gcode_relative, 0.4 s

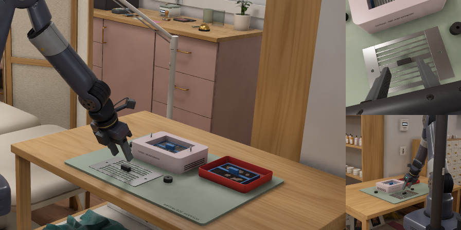R 491 -124 68, 48 5 -87, 12 -99 1, 49. Camera -476 -1352 688, 65 69 -30, 74 -67 6

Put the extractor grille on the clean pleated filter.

G91 G1 X14.4 Y1.9 Z-26.4
